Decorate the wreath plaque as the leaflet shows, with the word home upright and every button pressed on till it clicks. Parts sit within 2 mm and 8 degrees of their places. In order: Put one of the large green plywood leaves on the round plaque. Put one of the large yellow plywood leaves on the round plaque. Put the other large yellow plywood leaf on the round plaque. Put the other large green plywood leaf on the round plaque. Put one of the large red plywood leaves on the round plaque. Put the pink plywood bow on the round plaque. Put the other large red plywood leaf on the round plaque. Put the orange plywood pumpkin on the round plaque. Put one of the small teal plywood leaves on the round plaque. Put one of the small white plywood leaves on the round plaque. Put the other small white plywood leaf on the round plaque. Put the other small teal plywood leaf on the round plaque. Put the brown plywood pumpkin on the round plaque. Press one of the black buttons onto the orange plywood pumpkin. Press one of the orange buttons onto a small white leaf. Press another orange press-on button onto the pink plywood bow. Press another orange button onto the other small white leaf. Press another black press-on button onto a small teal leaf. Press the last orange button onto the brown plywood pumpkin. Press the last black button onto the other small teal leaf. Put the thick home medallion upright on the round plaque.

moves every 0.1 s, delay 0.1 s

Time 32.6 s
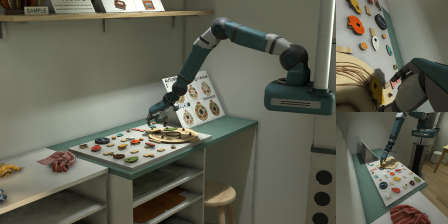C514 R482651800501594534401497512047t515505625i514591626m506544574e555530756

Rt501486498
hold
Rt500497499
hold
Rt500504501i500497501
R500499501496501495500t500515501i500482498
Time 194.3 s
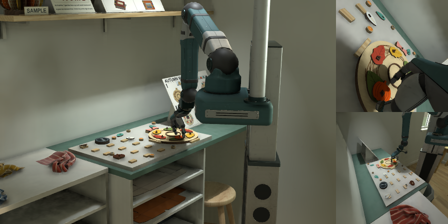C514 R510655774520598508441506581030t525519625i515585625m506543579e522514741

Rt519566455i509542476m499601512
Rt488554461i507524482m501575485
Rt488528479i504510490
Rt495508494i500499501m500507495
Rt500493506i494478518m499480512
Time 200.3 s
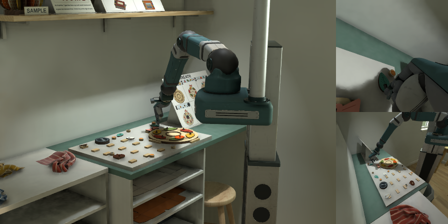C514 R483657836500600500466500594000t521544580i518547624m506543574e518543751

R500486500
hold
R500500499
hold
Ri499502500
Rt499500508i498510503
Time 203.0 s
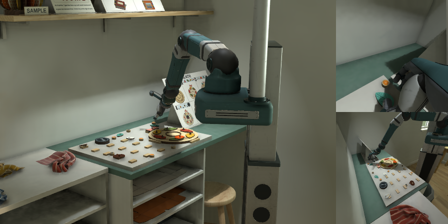C514 R479654841454588510522500598025t516519607i516575608m506543574e519543752

R500500500t501500500i500501500m500500501
R500502500t500498500m500500501
R500510501t500496501
R500519501
R500524501
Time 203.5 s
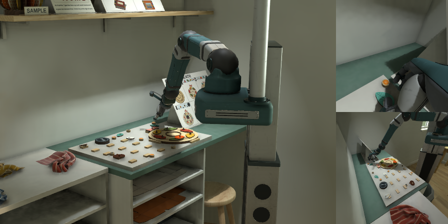C514 R479656841454588510522500598023t517521606i517574607m506543574e519544752

R500523501
R500517500
R501509500
R501503500
hold
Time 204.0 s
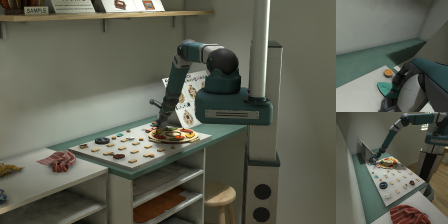C514 R479665841454588510522500598024t517520607i517574607m506543574e519554753

R500501500
Rt499500500
Rt500505500i500495501
hold
Rt500505500
Ri501495500
Rt500502500i501495500
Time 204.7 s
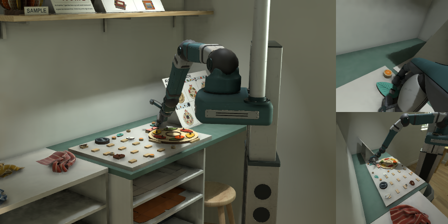C514 R479665841454588510522500598018t517524607i517570608m506543574e519554753

Ri500495500
Rt500499499i500499499
Rt500501499i501497498m500500497
hold
Rt500503499i500496499m500500497
Ri500496499m500500497
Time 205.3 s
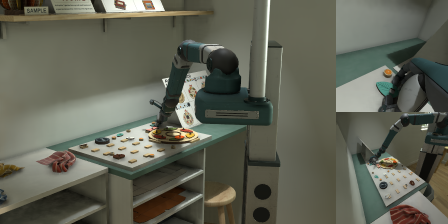C514 R479665841454588510522500598015t517525606i518567607m506544572e519554753

Rm500500497
Rt500502499m500500497
Rm500500497
R500499500m500500497
R500497500m500501498
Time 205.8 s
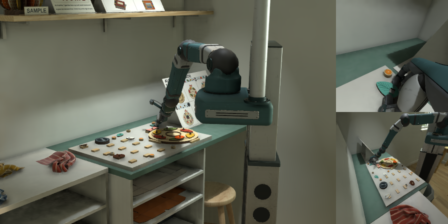C514 R479665841454588510522500598015t517525606i517567608m506544567e519554753

R500492500
R500487500t499501499i500497499
R500486500m500500502
R500489500
R500493501
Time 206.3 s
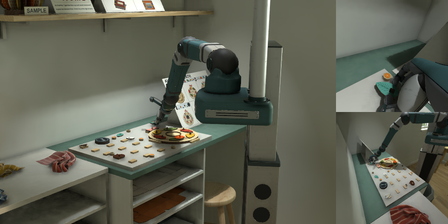C514 R479661841454588510522500598015t517526606i517567608m506544566e519550752

R500497500
hold
hold
R500499493500499500500
R500498483501499500500
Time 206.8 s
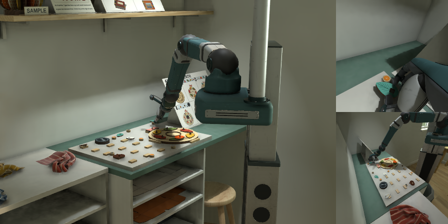C514 R479659841454588510522500598015t517526606i517567608m506544567e519548752

R500496468501498500500
R500495456501497500500
R500494448502497500500
R499494445502496501500
R499494444501496501500t500501500m500500501
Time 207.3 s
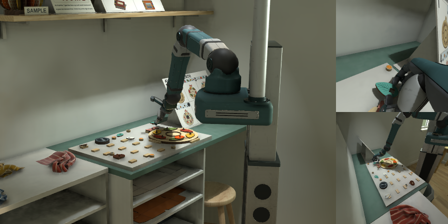C514 R480657824454588511518498598015t517526606i517567608m506544567e517536749

R498495445501496500500i501496499
R498498450501496500500t501502499m500500499
R498502459501497501500t501503499i501495499m500500498
R498505476500498501500m500500498
R498506491m500500498
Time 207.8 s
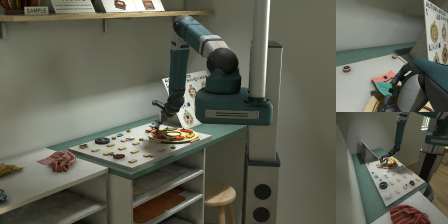C514 R481655798452587511512495599015t518526607i518567608m506544567e514527745

R498505498t499502499i500496498m500500499
R499502499m500500501
Rm500500502
Rt500502499
Rm500500502
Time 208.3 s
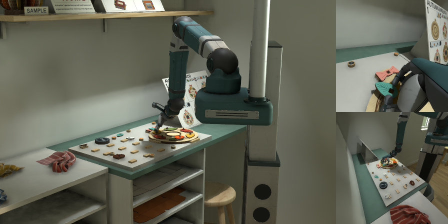C514 R480657796452587510511495599015t517525607i517567608m506544566e513528745

R501502500499501500500
R502504499499502501500
R502505499499501501500
R501504500
hold
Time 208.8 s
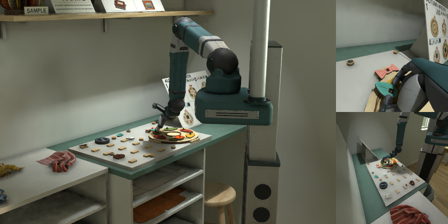C514 R481659795451587509513496599015t517525607i517567608m506544568e513529745

R500501501500500500500
R500501501
R500502501
R500502500
R500502500
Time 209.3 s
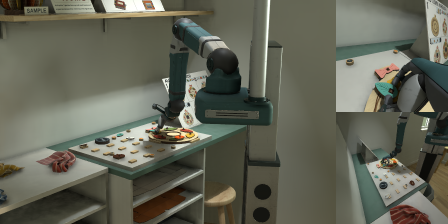C514 R481659796451587509513496599015t517525607i517567608m506544568e513530746

R500502500
R500501500
hold
hold
Rt500501499i500498499
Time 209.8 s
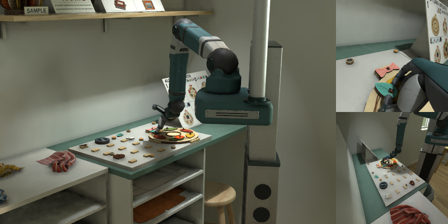C514 R481660796451587509513496599015t517525607i517566608m506544568e513531746

Rt501500500i500499500
Rt500498500i500502500
Rt499495501i499505500
Rt499494500i499508500m500500502
Rt499496499m500499504
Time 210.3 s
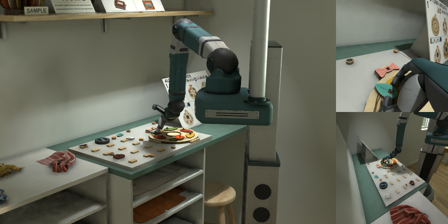C514 R481660796451587509513496599020t517522608i517570608m506544568e513531746

Rt500499499i500502499m500499504
Rm500500503
Rm500500502
Rm500500502
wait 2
R500494500
R500488500
